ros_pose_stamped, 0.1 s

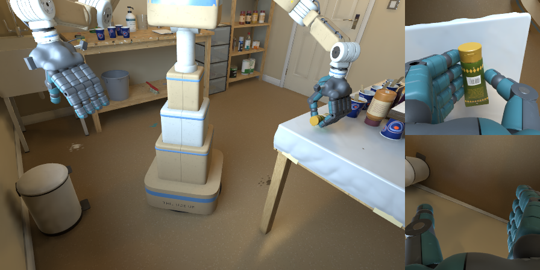R 646 -223 205, -2 11 -99, 32 94 10, 156, tips 0 -96 181, 43 93 184, 14 93 184, -14 93 184, -43 93 184. L 305 665 71, 1 0 -100, -77 -64 -1, 42, tips 0 38 180, 43 -30 183, 14 -30 183, -14 -30 183, -43 -30 183. Camera 1259 283 524, -84 -12 -54, -16 99 3
right_pose: {position: {x: 0.6457, y: -0.2227, z: 0.2052}, orientation: {x: -0.161, y: -0.985, z: -0.052, w: 0.020}}
right_gripper: {position: 0.1564}
right_thumb: {thumb_x: 0.0000, thumb_y: -0.0959, thumb_z: 0.1806}
right_index: {index_x: 0.0427, index_y: 0.0929, index_z: 0.1837}
right_middle: {middle_x: 0.0142, middle_y: 0.0929, middle_z: 0.1837}
right_ring: {ring_x: -0.0142, ring_y: 0.0929, ring_z: 0.1837}
right_little: {little_x: -0.0427, little_y: 0.0929, little_z: 0.1837}
left_pose: {position: {x: 0.3045, y: 0.6648, z: 0.0707}, orientation: {x: -0.905, y: 0.424, z: -0.003, w: 0.002}}
left_gripper: {position: 0.0422}
left_thumb: {thumb_x: 0.0000, thumb_y: 0.0375, thumb_z: 0.1799}
left_index: {index_x: 0.0427, index_y: -0.0305, index_z: 0.1832}
left_middle: {middle_x: 0.0142, middle_y: -0.0305, middle_z: 0.1832}
left_ring: {ring_x: -0.0142, ring_y: -0.0305, ring_z: 0.1832}
left_little: {little_x: -0.0427, little_y: -0.0305, little_z: 0.1832}

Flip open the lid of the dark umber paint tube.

right_pose: {position: {x: 0.6312, y: -0.2086, z: 0.2022}, orientation: {x: -0.298, y: -0.948, z: -0.097, w: 0.054}}
right_thumb: {thumb_x: 0.0000, thumb_y: -0.0958, thumb_z: 0.1806}
right_index: {index_x: 0.0427, index_y: 0.0928, index_z: 0.1837}
right_middle: {middle_x: 0.0142, middle_y: 0.0928, middle_z: 0.1837}
right_ring: {ring_x: -0.0142, ring_y: 0.0928, ring_z: 0.1837}
right_little: {little_x: -0.0427, little_y: 0.0928, little_z: 0.1837}
left_pose: {position: {x: 0.3163, y: 0.6318, z: 0.1009}, orientation: {x: -0.900, y: 0.434, z: -0.027, w: -0.027}}
left_gripper: {position: 0.0271}
left_thumb: {thumb_x: 0.0000, thumb_y: 0.0313, thumb_z: 0.1789}
left_index: {index_x: 0.0427, index_y: -0.0270, index_z: 0.1824}
left_middle: {middle_x: 0.0142, middle_y: -0.0279, middle_z: 0.1826}
left_ring: {ring_x: -0.0142, ring_y: -0.0279, ring_z: 0.1826}
left_little: {little_x: -0.0427, little_y: -0.0279, little_z: 0.1826}
